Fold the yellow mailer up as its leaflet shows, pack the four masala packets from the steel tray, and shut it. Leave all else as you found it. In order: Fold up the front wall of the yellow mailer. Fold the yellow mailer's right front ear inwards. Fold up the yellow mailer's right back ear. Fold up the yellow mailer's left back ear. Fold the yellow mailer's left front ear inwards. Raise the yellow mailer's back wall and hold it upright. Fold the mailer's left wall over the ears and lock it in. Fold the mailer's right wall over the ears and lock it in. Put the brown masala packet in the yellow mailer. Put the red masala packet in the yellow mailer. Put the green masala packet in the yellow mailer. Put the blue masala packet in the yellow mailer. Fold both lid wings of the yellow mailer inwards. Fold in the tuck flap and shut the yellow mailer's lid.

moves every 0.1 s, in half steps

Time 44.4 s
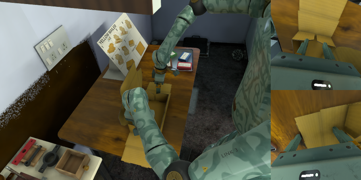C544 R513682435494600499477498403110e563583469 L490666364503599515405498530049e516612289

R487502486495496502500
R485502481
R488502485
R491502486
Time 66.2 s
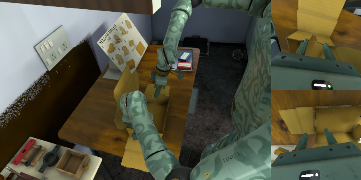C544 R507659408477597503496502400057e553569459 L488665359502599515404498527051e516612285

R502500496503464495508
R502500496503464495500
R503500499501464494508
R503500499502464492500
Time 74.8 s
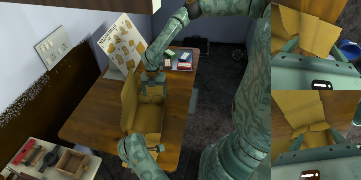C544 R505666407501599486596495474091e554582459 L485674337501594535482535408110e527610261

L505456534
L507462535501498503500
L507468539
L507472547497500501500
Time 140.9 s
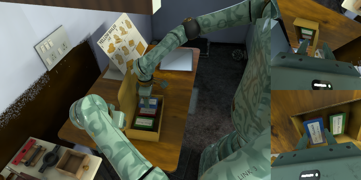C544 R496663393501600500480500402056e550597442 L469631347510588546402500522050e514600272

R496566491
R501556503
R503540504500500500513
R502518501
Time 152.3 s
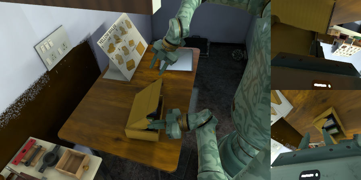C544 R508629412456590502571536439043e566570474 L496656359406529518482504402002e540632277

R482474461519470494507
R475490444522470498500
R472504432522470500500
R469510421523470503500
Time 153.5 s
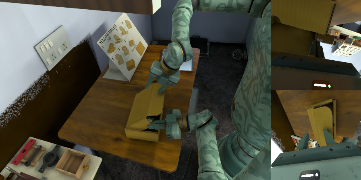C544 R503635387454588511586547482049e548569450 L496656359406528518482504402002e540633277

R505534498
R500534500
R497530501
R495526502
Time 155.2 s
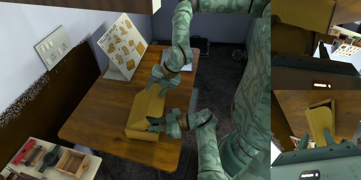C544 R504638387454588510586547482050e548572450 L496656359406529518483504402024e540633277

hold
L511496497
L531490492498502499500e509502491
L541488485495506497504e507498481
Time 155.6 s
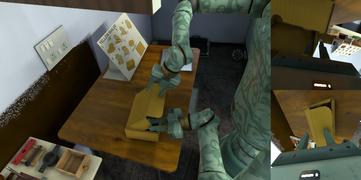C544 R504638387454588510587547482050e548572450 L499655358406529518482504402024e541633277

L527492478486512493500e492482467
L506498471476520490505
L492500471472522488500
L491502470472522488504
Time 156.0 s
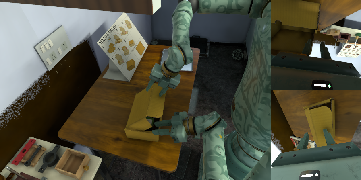C544 R504638387454588510586547482050e548572450 L502654353411539524470491405031e537627268

L491502470475522487500
L491502470473524486503
L491502470473524486500
L491502475475524487505
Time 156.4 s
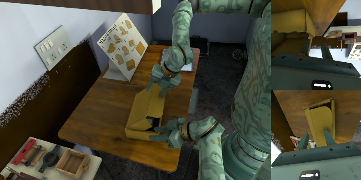C544 R504638387454588510586547482050e548572450 L500655347420552530453477415038e532616259

L490502479477524488500
L489502486480526487506
L488504494482530486500e480442478
L487504502488532485507
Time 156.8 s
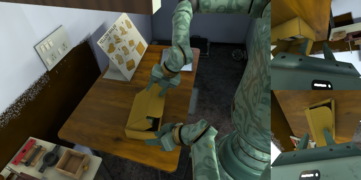C544 R504638387454588510586547482050e548572450 L498656344432563536435471430049e529604253

L486504509489534486500
L488504510491534486507
L487504511491534486500
L487504511490534484507
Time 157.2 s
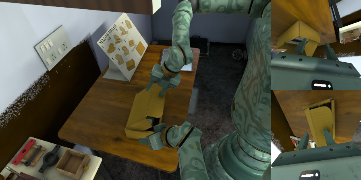C544 R504638387454588510587547482050e548572450 L495657346449572546418474450063e526595251

L487504511490532484500
L487504511491534486507
L487504511491534486500
L488504510491534486507
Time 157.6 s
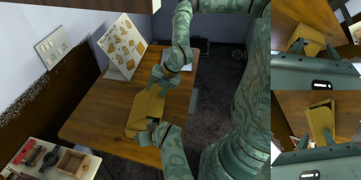C544 R504638387454588510587547482050e548572450 L492658348469580551406481473077e522589253

L487504511491534486500e468462526
L487504511491534486507
L487504511491534486500
R499498497 L488504510489532486509
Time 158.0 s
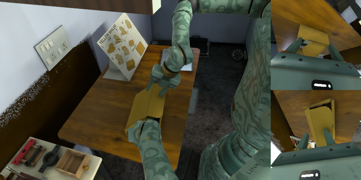C544 R504638387455588510587547482050e548572450 L490659350487585552401488494091e515582259

R498492490 L488504510489534486500
R495490479 L492508516491532486500
R492492464 L499518524497522489500
R489494452 L504524527498512495500
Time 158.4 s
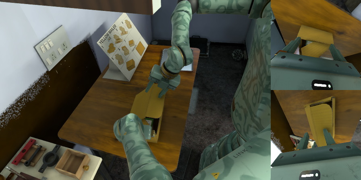C544 R503636383455589510587547482050e546571446 L487661354508588547402499519100e510583268

R488498444 L504526518499506497500
R490502450 L503524508
R494508463 L502528501
R495510479 L502532501
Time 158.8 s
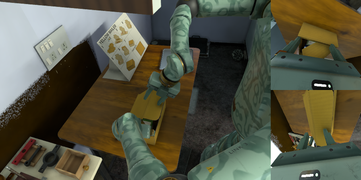C544 R501636373455588511587547482050e543572436 L488664356512588547402502521100e509585271

R496508491 L502532501
hold
hold
L502510496
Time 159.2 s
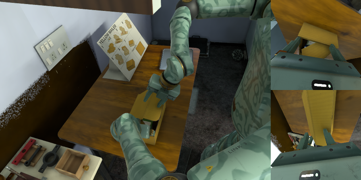C544 R501637372455588511587547482050e543572435 L488664356514587546402504521100e509585272

L499494493499502511500
L488492489500510509500
L480494487501520507500
L485508494501516503500
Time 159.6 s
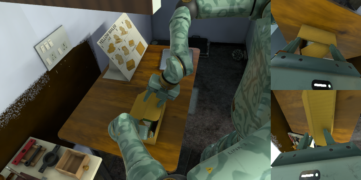C544 R501637372455589510587547482050e543572435 L485663354514588545404501528100e509585271

L496520500
L501522503
L502520501
L501520498499500502500e499502506
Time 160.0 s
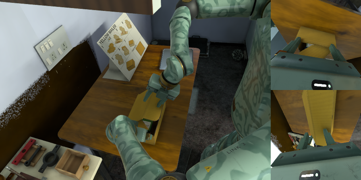C544 R501637372454588510586547482050e543572435 L485665354516588545405501531100e509587272

L501520498
hold
hold
R502518483499510497496 L500522500
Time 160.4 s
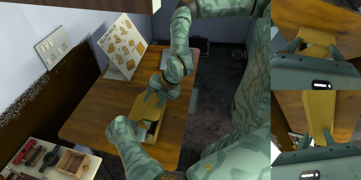C544 R501637372454588510586547482050e543572435 L485665354516587546405501531100e509586273

R508536468497520492500 L500526500
R513546471497516489500
R512544486497506492500
R501538498497502494500
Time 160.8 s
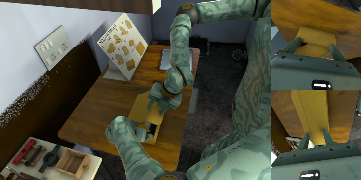C544 R503644367460591513587542473046e542577428 L485665355516587546405501531100e509587273

R489528503
R476520508499500497500
R468518510
R464514513
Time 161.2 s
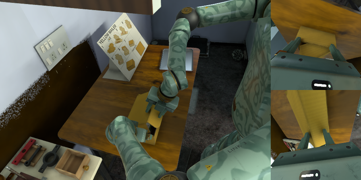C544 R502649367463592512588539472046e542580428 L485665355516587546405501531100e509587273

R464512513
R468514513
R475518509
R485524508
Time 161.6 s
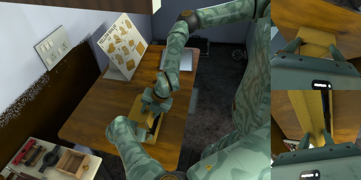C544 R496652369464592512588538472046e543583428 L485665355516587546405501531100e509587273

R491524504
R494520503
hold
R496506503
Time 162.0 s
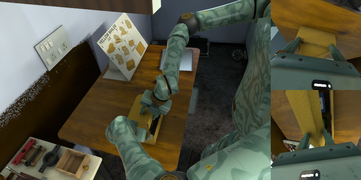C544 R495655369463592512588539472047e543585427 L485665355516587546405501531100e509587273

hold
R496506503
R497514501499500497500
R499524502500500496500
R504528500498500495500
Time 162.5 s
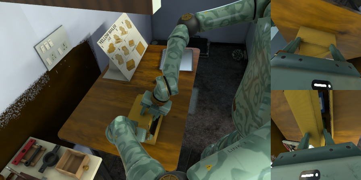C544 R495657369464592512588538471047e543586427 L485665355516587546405501531100e509587273

R513526496498498495500
R538516488498498495500
R559508481499500493500
R549512485
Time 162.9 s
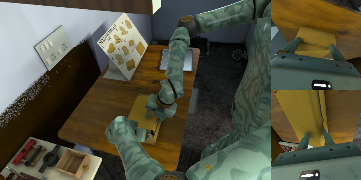C544 R503660367466593511589536471046e543588427 L485665355516587546405501531100e509587273

R522522491
R506520497
hold
hold
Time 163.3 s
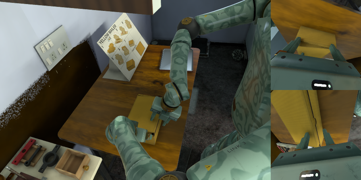C544 R506663366467594511589535471046e544589426 L485665355516587546405501531100e509587273

R497502501500500500500 L497502501500500500500
hold
R497500501
hold
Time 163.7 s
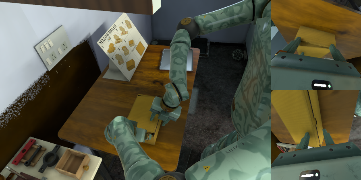C544 R505663366467594511589535471046e544589427 L484665355517587546405501531100e509587273

hold
R502508501
R501514503498500499500
R501518503
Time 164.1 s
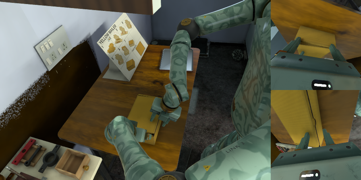C544 R505665366467594510589534471046e544590427 L484665355517587546405501531100e509587273

R501520503
R499518502
R499514502
R502510501
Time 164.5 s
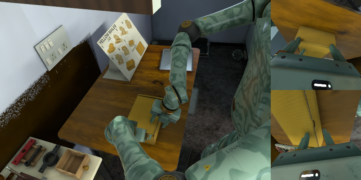C544 R505667366467594511589535471046e544592426 L484665355516587546405501531099e509587273

R502506501
hold
hold
R503482504 L502482496
R503456508499500497505 L502460492
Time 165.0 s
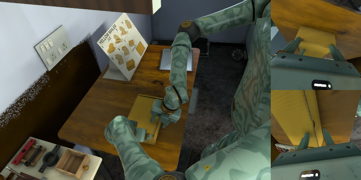C544 R505667367467594511589535471046e544591427 L484664354517587546405502531100e509586272

R503434524498500495500 L499436481494500503500
R504430545497500492512 L496426469487500504500
R504440565496500487500 L495426457480500508500
R502458582495500484511 L497432453479500510500e506442476
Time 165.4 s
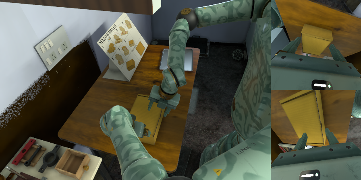C544 R506655373471595509590531471062e544582437 L484652350514590541405501531100e510577267

R502466591494500481500 L498444456480500508500e507450481
R504468592494500481511 L499460468487500504500e506466489
R503466590494500481500 L499478484492500503500e502482496
R504470592494500481511
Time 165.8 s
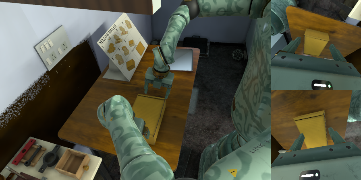C544 R506647392483598505594517470084e551578454 L483642342509595530405499531100e511569264

R502470591496502482500
R502470587496502482505
R504474570497500485500
R502480553497500489500
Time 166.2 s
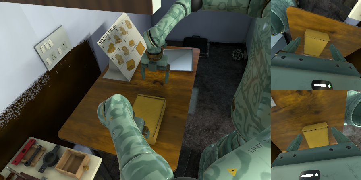C544 R506641410496600501595504469100e557574464 L483642342509595529405499531100e511569264

R501490528
hold
R502500501501500498500
hold
